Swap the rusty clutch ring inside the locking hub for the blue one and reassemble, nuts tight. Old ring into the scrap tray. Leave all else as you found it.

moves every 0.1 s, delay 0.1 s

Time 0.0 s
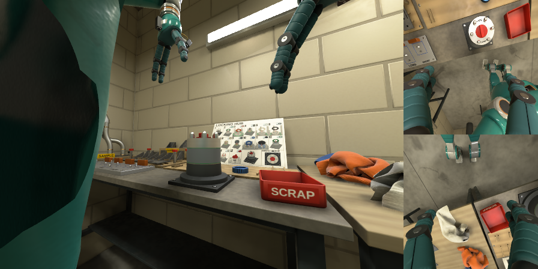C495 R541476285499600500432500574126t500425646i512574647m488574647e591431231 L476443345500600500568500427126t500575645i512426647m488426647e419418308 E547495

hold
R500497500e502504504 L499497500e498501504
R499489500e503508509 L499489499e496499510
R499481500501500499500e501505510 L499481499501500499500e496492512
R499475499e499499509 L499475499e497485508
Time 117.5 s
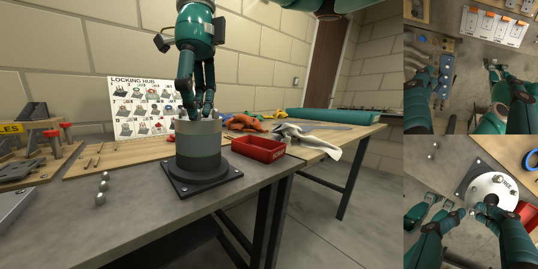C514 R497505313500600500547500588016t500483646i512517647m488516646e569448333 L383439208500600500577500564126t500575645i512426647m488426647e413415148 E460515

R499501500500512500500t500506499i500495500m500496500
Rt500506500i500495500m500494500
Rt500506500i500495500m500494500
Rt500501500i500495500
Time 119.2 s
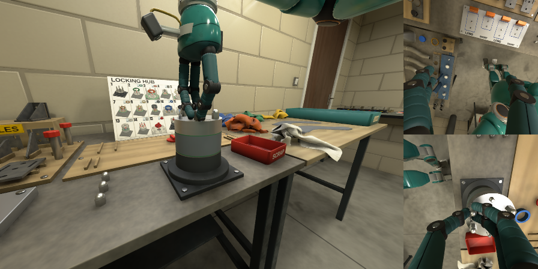C514 R498505313501600500440501580001t500491646i512509646m488508647e569450334 L383439208500600500577500564126t500575645i512426647m488426647e413415148 E460515

R500499502500443500500
R500499502500442500500
R499500501500442500500e501502501
R499499501500442500500
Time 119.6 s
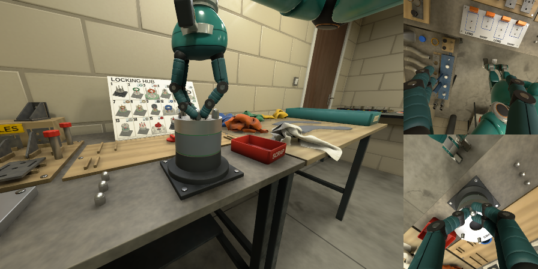C514 R498505314500600500400500505000t500491646i512509646m488508646e570451334 L383439208500600500577500564126t500575645i512426647m488426647e413415148 E460515

R499499501500442500500
R498499501500443500500
R498499500500443500500e498503501
R498499500500442500500
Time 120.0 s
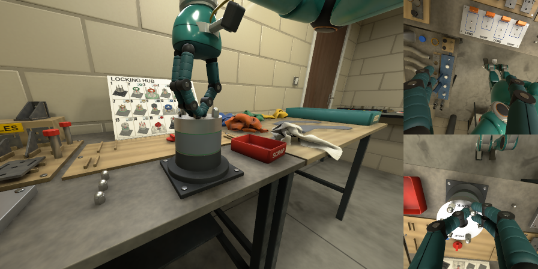C514 R498505315500600500431500427000t500491646i512509646m488508646e569453334 L383439208500600500577500564126t500575645i512426647m488426647e413415148 E460515

R498499499500442500500
R498499499500442500500e497503501
R498499499500442500500
R499499498500443499500
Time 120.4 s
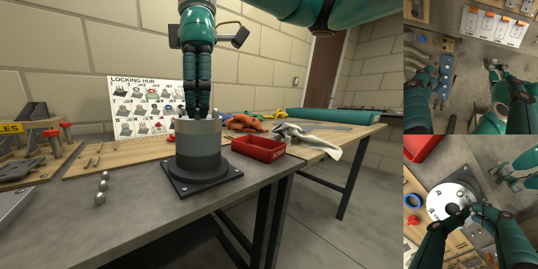C515 R497505315500600500512500401000t500491646i512509646m488508646e569454335 L383439208500600500577500564126t500575645i512426647m488426647e413415148 E460515

R499499498500442499500
R499499498500442500500e498503501
R500499498500442500500
R500499498500446500500
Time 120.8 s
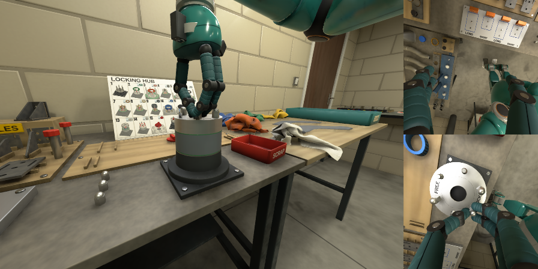C515 R497505314500600500584500445000t500491646i512509646m488508646e567457336 L383439208500600500577500564126t500575645i512426647m488426647e413415148 E460515

R501500499500467500500
R501500499500488500500
hold
hold
